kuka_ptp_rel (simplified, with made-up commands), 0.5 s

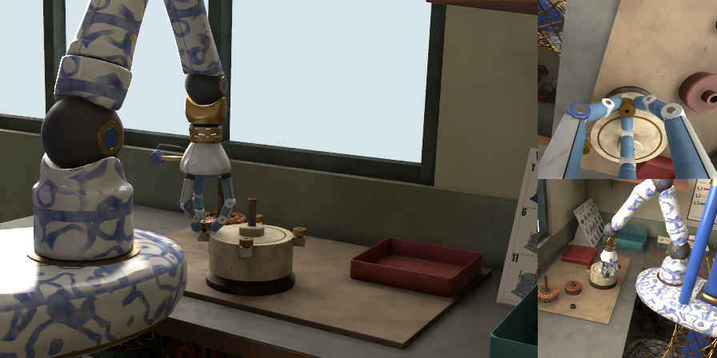R joints -21 18 7 130 -5 32 17, 365 155 120, 0 0 -100, 97 24 0, 21, tips 0 -19 147, 16 9 147, -16 9 148. Torso joints 558. Base. Camera -406 -1039 473, 60 78 -19, 80 -60 3

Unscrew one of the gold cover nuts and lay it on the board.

PTP_REL {A1 10.48, A2 -0.20, A3 11.43, A4 -0.18, A5 -6.04, A6 1.40, A7 -43.84}
GRIP(3.7)
SET_thumb({thumb_x 0.0, thumb_y 14.9, thumb_z -5.9})
SET_index({index_x -15.9, index_y -8.8, index_z -9.7})
SET_middle({middle_x 14.3, middle_y -7.8, middle_z -9.5})
